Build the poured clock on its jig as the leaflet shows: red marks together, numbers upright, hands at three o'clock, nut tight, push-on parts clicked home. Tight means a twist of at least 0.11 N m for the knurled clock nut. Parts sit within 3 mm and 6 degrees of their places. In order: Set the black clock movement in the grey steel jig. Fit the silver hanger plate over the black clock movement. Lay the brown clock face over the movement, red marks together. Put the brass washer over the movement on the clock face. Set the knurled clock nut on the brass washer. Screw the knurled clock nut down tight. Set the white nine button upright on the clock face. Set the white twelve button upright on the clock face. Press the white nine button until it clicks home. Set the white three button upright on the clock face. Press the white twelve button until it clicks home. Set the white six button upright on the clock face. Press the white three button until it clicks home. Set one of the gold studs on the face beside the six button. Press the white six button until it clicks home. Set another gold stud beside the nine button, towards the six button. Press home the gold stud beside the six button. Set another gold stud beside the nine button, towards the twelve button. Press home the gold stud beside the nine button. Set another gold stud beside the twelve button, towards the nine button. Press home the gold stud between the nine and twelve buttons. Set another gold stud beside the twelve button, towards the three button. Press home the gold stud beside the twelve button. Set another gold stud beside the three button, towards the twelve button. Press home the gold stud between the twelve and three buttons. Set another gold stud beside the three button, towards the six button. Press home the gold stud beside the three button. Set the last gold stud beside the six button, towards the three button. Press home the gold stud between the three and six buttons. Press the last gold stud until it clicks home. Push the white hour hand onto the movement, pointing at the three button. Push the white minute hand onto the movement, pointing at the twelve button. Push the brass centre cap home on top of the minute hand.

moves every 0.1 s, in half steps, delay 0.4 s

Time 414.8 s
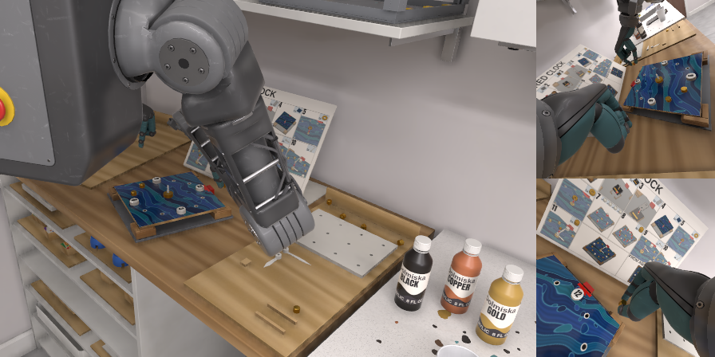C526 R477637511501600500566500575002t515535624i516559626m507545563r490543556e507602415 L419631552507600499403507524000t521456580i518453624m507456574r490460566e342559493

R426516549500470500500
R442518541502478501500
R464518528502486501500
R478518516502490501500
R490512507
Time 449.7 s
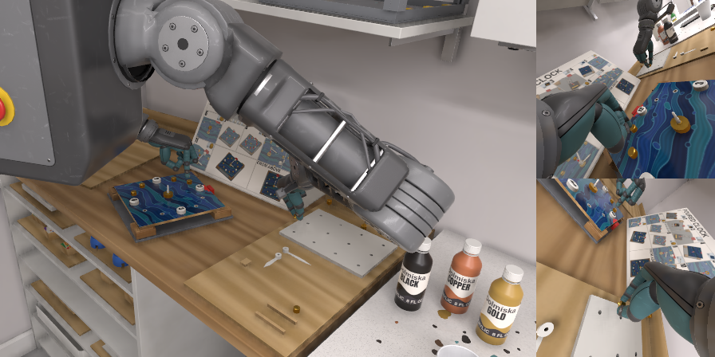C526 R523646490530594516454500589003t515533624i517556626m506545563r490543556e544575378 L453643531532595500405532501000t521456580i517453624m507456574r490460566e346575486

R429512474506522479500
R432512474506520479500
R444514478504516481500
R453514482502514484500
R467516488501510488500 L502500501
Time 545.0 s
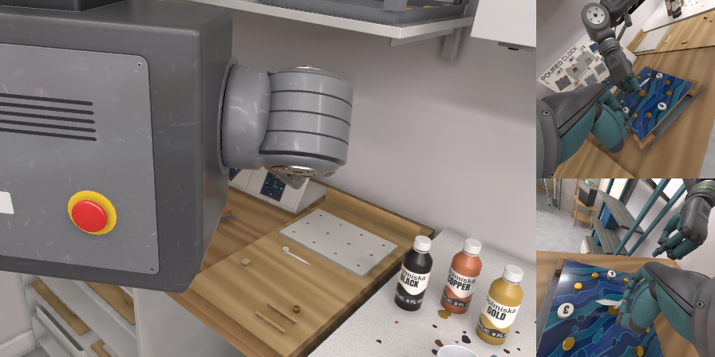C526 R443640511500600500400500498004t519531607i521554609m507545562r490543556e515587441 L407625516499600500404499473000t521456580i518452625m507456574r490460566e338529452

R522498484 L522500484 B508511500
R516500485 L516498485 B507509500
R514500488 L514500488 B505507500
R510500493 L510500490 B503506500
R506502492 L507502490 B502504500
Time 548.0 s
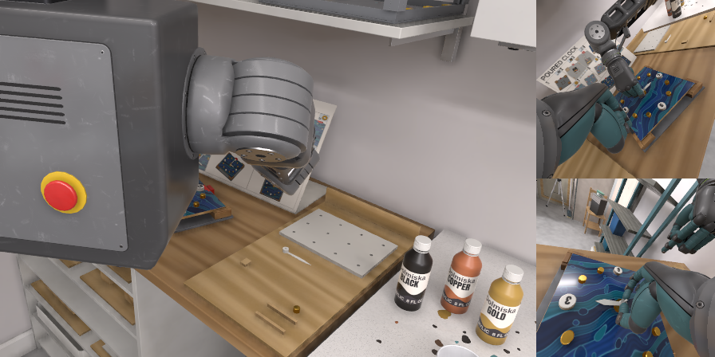C526 R442647512499600495401498489004t519531607i521554609m507545562r490543556e512591445 L407625516499600500404499473000t521456580i518452625m507456574r490460566e332525460

Rt502509494i501487491m500499502r500500501
Rt503517489i503481485
Rt503520487i504478482m500499501
Rt502521486i505476481
Rt501522485m500501499r500500499
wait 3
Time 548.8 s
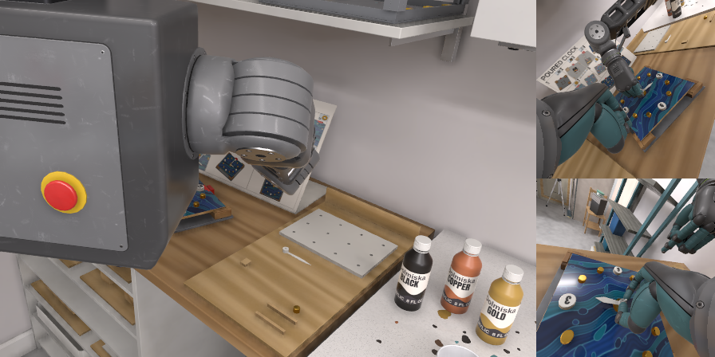C526 R442646512499600495401498489003t521532608i519554609m507544564r490543557e512591445 L407625516499600500404499473000t521456580i518452625m507456574r490460566e332525460

hold
R500502497500492500500
R500502497500484500500t500522483
R500502497500480500500
R500502497500480500500
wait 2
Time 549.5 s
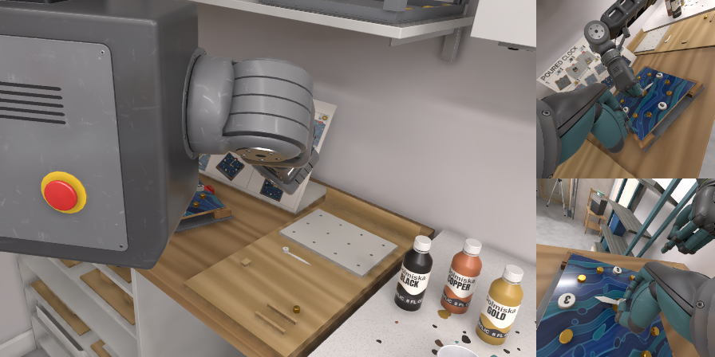C526 R442646512499600495401498487003t521532609i519554609m507545563r490543556e511591445 L407625516499600500404499473000t521456580i518452625m507456574r490460566e332525460

hold
hold
hold
hold
Rt499522483
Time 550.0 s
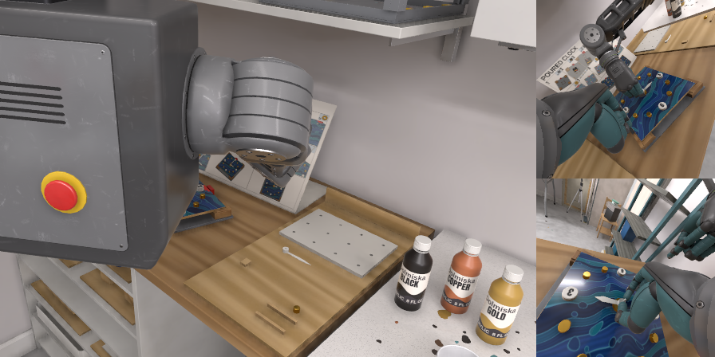C526 R442646512500600495403499475003t521532609i519554610m507545563r490543556e508588447 L407625516499600500404499473000t521456580i518452625m507456574r490460566e332525460

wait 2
R500508497500498500500
R502514497
R505522494
R506528492
R508538489
R510544487
R508546486498500499500
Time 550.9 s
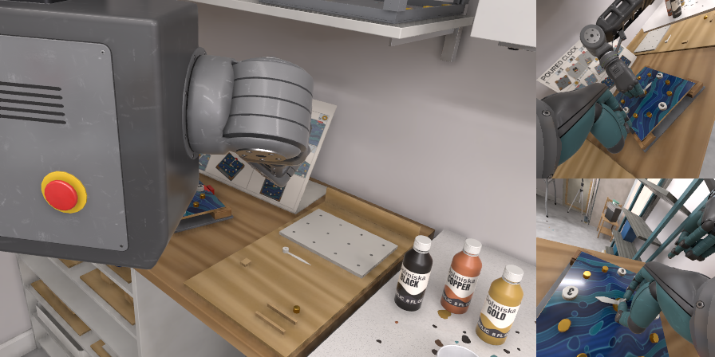C526 R442647512500600495403498474003t521532609i519554610m507545563r490543556e507588447 L407625516499600500404499473000t521456580i518452625m507456574r490460566e332525460

R508542486
R504532488
R502520491t500520487i506474483
R499510494
R497500498
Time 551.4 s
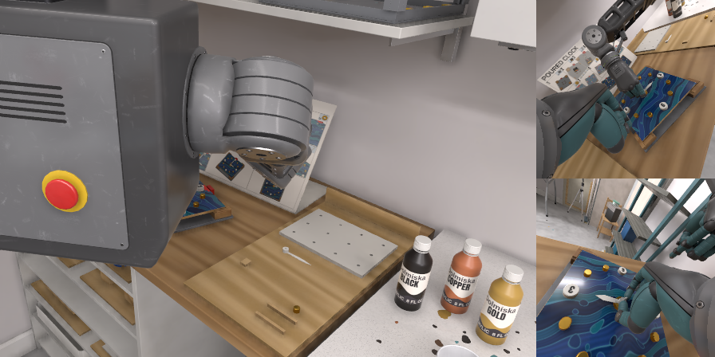C526 R443647512499600495403498474003t521533607i519556608m507545563r490543556e508589447 L407625517499600500404499473000t521456580i518452625m507456574r490460566e332525460

R497498498
R497498498t500522484i506476481
hold
hold
R500498497
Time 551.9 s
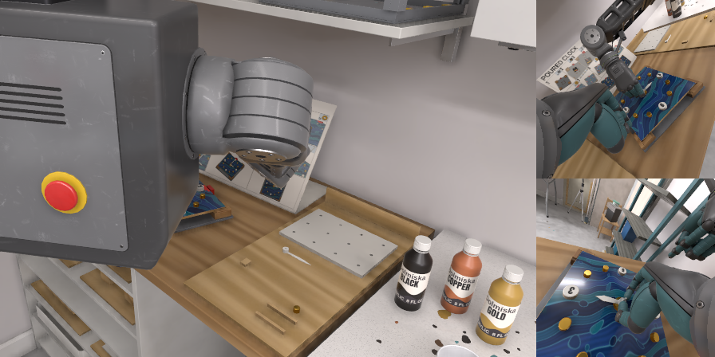C526 R442647512500600494403498474002t521533608i519555609m507545563r490543556e507589447 L407625516499600500404499473000t521456580i518452625m507456574r490460566e332525460

R500496497
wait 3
R498498499t500513492i503487491
Rt499500500i500499500
Rt500498500i500502500
R500494497t500495500i499504500
R500484500t500491499i499513499m500500502r500499502
R503474500500502500500t498493498i499513498m500499506r500499505
R507470498500506500500t497498498i499509498r500499505
R516474492500512500500t497502499m500500506r500499505
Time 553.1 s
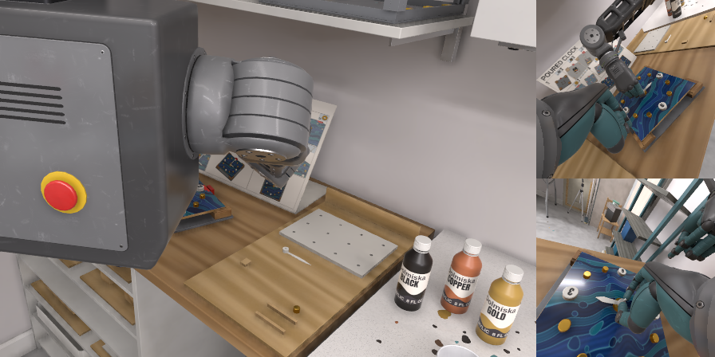C526 R442646512500600494403498474003t520532609i519554610m507545563r490543556e507588447 L407625516499600500404499473000t521456580i518452625m507456574r490460566e332525460

R524480485500520500500m500499505r500499505e556512482
R532484481500526500500m500499505r500499505
R538488476500530500500
R542488474500534500500i500499500
R547490470500538500500
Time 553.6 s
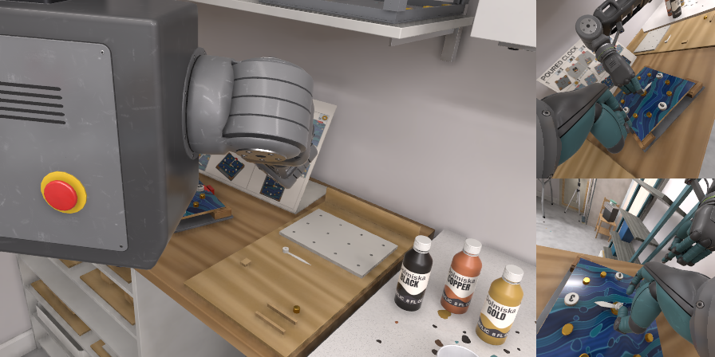C526 R443641511500600495402498478016t518525607i517568608m507544569r490542561e512589446 L407625516499600500404499473000t521456580i518452625m507456574r490460566e332525460

R550492470502542501500
R554496465502544501500
R558498463500548500500
R560498463500550500500
R562500461501552498500
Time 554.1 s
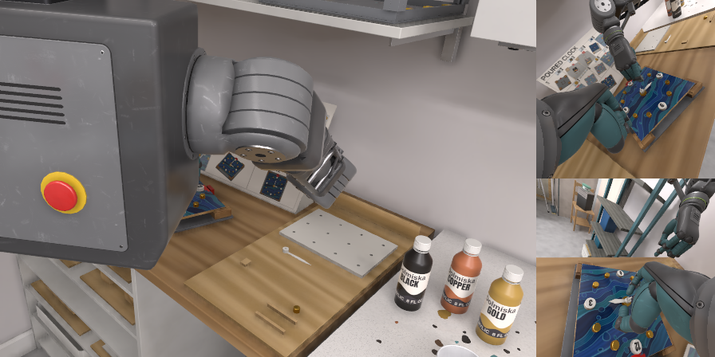C526 R453637505499600495400499506014t517526607i517567608m507543574r490541566e530594436 L407625516499600500404499473000t521456580i518452625m507456574r490460566e332525460

R563500460500554497500
R563502460498554499500
R563502460500554500500
R563504460500554500500
R563506460501554498500
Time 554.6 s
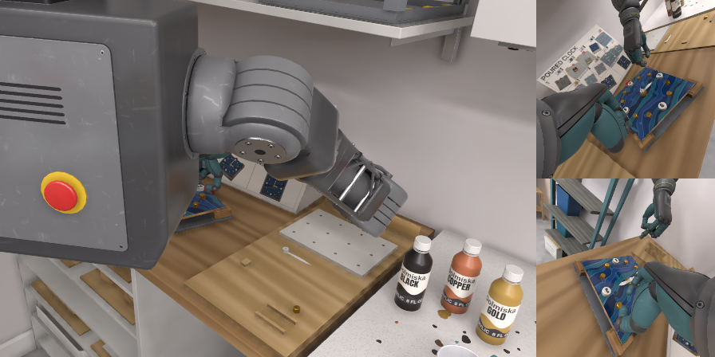C526 R468636495497600498412499547014t517527607i517567608m507543574r490541566e549596419 L407625516499600500404499473000t521456580i518452625m507456574r490460566e332525460

R564508461501554498500
R563508460498552499500
R563508460498552499500
R563510460498554499500
R563514460500554497500
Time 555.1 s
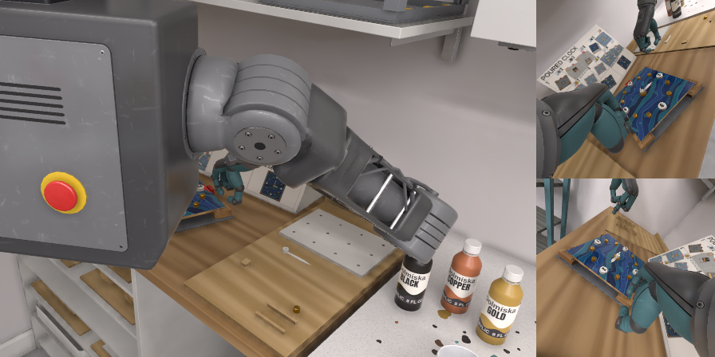C526 R484637485497600499443499582014t517526607i517567608m507543574r490541566e561594400 L407625516499600500404499473000t521456580i518452625m507456574r490460566e332525460

R563516460500554497500
R562516461498554499500
R562518461498554499500e513480462
R560520463498552499500
R554524468500544497500
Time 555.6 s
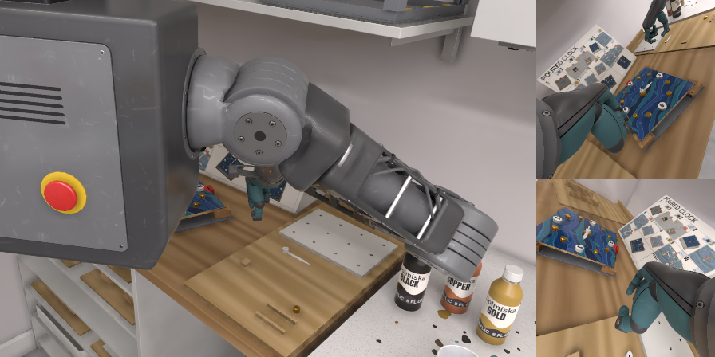C526 R500639474498600500487500599014t517526607i517567608m507543574r490541566e568590384 L407625516499600500404499473000t521456580i518452625m507456574r490460566e332525460

R543528472500538500500
R530530480500526500500
R520528487498516499500
R509516494498508499500
hold
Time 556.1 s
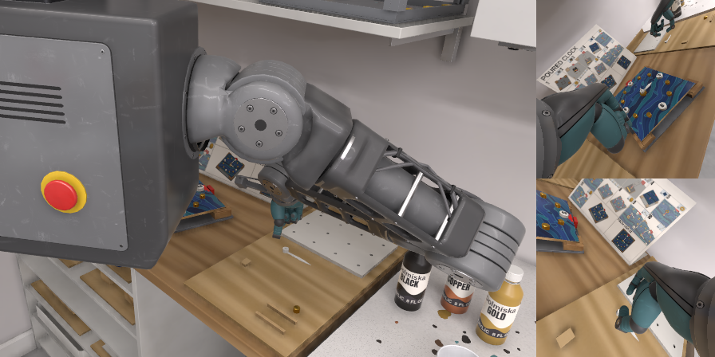C526 R515644464499600500532500595014t517526607i517567608m507543574r490541566e570585374 L407625516499600500404499473000t521456580i518452625m507456574r490460566e332525460

R500500500
hold
hold
hold
hold
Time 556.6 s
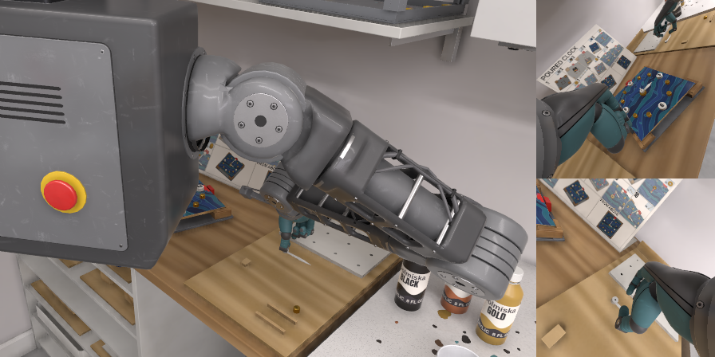C526 R520649461500600499545501589014t517526607i517567608m507543574r490541566e570586371 L407625516499600500404499473000t521456580i518452625m507456574r490460566e332525460

R498508506
R494516511
R490524513
R492526511
R494522508
R496516505
R496510502
hold
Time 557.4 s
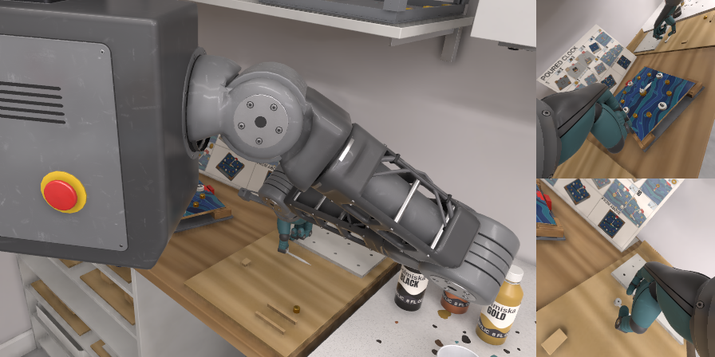C526 R519652463500600499545501589014t517526607i517567608m507543574r490541566e568589372 L407625516499600500404499473000t521456580i518452625m507456574r490460566e332525460

R500500500
hold
hold
hold
hold
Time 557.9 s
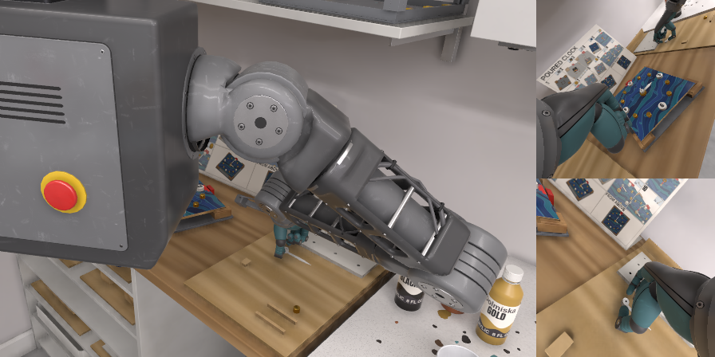C526 R518656464500600499545501589014t517526607i517567608m507543574r490541566e565593373 L407625516499600500404499473000t521456580i518452625m507456574r490460566e332525460

Rt500505500i500495500
R501502498
Ri500495500
Ri501495500
Rt500502500i501495500
Rt500498500i501495500
Rt500496500i500495500
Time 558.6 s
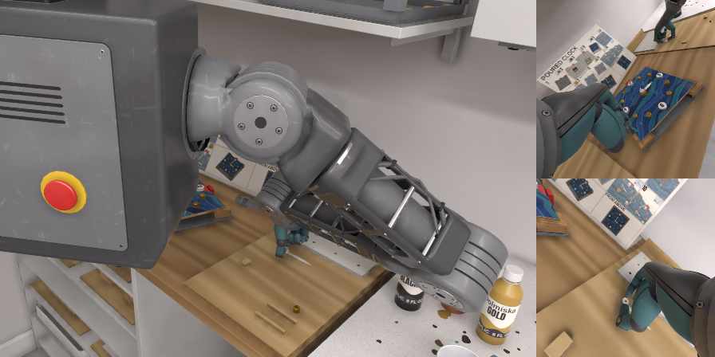C526 R518656464500600499545501589008t517530607i518563608m507543574r490541566e566592372 L407625516499600500404499473000t521456580i518452625m507456574r490460566e332525460

Ri500495500
Ri500495500
Rt500502499i500499499
Rt501506498i501498498m500500498r500500498
Rt500505500i500498500m499500500r500499500
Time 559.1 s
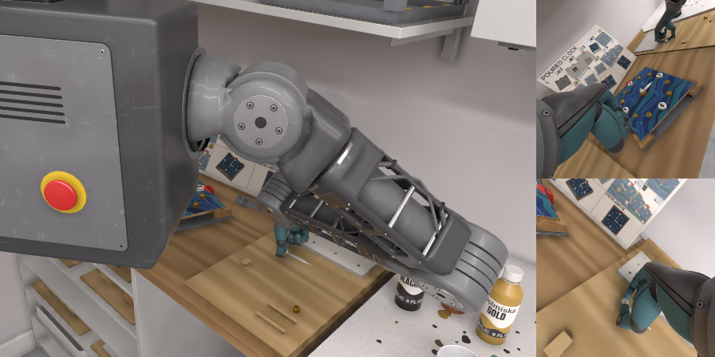C526 R518656464500600499545501589005t517529607i519556608m507543574r490541566e566592372 L407625516499600500404499473000t521456580i518452625m507456574r490460566e332525460

Rt500500499i501497499
Rt499501498i501493496m500500499r500500499
R500500500t500504497i502491495m500500497r500500497
R500498500
Rm500500497r500500497
